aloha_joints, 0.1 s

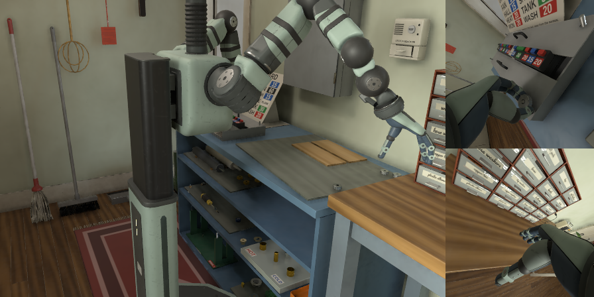R joints 141 5 -78 121 -50 3 -4, 342 -538 247, 0 0 -100, 77 -64 0, 81, tips 13 -10 103, 18 89 104, 3 90 105, -11 90 102. L joints 128 15 -5 124 38 14 65, 381 411 70, -1 -1 -100, -22 -98 1, 20, tips 14 -22 104, 19 -56 105, 5 -54 105, -9 -36 47. Torso joints 754. Base. Camera -446 -1083 566, 45 83 -33, 88 -48 1
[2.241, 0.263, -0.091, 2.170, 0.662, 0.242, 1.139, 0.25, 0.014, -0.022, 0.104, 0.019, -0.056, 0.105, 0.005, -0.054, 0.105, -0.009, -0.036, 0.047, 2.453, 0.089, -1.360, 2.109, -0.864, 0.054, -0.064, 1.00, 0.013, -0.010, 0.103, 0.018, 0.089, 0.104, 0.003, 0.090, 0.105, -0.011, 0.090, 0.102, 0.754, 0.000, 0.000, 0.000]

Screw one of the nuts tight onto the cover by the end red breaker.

[2.294, 0.330, -0.234, 2.262, 0.402, 0.547, 0.656, 0.07, 0.014, -0.044, 0.097, 0.018, -0.044, 0.101, 0.005, -0.046, 0.102, -0.009, -0.036, 0.047, 2.451, 0.091, -1.358, 2.107, -0.864, 0.055, -0.063, 1.00, 0.013, -0.010, 0.103, 0.018, 0.089, 0.104, 0.003, 0.090, 0.105, -0.011, 0.090, 0.102, 0.755, 0.000, 0.000, 0.000]
